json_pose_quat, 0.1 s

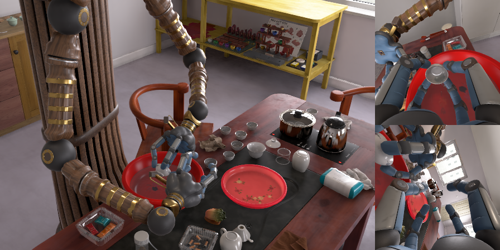R 530 -209 223, 0 100 0, 92 0 38, 71, tips 0 -46 179, 45 0 179, 0 45 179, -45 0 179. L 382 -188 159, -10 -89 -44, -94 -6 35, 50, tips 0 33 178, 36 0 179, 0 -36 178, -35 0 179. Base. Camera 955 -1294 1108, -34 78 -52, 91 41 2
{"right": {"position": [0.530, -0.209, 0.223], "rotation": [0.391, -0.395, -0.588, -0.588], "gripper": 0.071, "thumb": [0.000, -0.046, 0.179], "index": [0.045, 0.000, 0.179], "middle": [0.000, 0.045, 0.179], "ring": [-0.045, 0.000, 0.179]}, "left": {"position": [0.382, -0.188, 0.159], "rotation": [0.458, 0.677, -0.510, 0.269], "gripper": 0.050, "thumb": [0.000, 0.033, 0.178], "index": [0.036, 0.000, 0.179], "middle": [0.000, -0.036, 0.178], "ring": [-0.035, 0.000, 0.179]}, "base": [0.000, 0.000, 0.000]}

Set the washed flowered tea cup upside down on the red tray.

{"right": {"gripper": 0.072, "index": [0.046, 0.000, 0.179], "middle": [0.000, 0.046, 0.179], "ring": [-0.046, 0.000, 0.179]}, "left": {"position": [0.389, -0.179, 0.180], "rotation": [0.510, 0.648, -0.475, 0.308], "gripper": 0.035, "thumb": [0.000, 0.027, 0.176], "index": [0.029, -0.001, 0.176], "middle": [0.000, -0.028, 0.176], "ring": [-0.028, 0.000, 0.176]}}
